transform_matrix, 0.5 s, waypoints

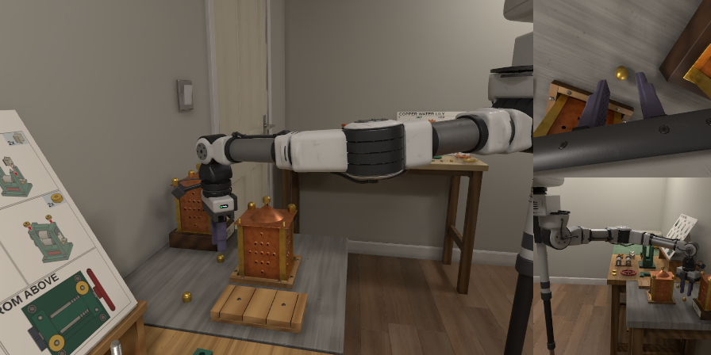R 862 69 849, 0 -1 -100, 61 -79 1, 34. Base. Camera 557 794 1188, 24 -94 -23, -97 -24 -2
matrix: 0.789 0.614 0.001 0.862 0.614 -0.789 -0.007 0.069 -0.003 0.006 -1.000 0.849; gripper: 0.034
base: 0.000 0.000 0.000

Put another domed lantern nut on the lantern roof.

matrix: 0.790 0.614 0.001 0.861 0.614 -0.790 -0.007 0.070 -0.003 0.006 -1.000 0.814
